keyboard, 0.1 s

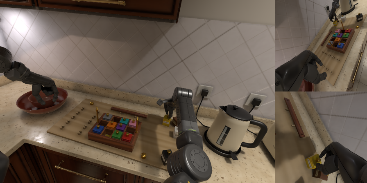R 220 504 651, 17 98 4, -24 0 97, 9, tips 15 30 124, 15 64 126, 6 43 74, -10 40 66, -22 39 60. L -359 365 516, 0 100 -1, -72 0 -70, 14, tips 15 -26 124, 15 -68 125, 7 -43 74, -10 -40 66, -22 -39 59. Base. Camera 588, 4 49 87, 100 -8 0

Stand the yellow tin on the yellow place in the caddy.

R> f2 x6 thumb 0 2 0 index 1 -2 0
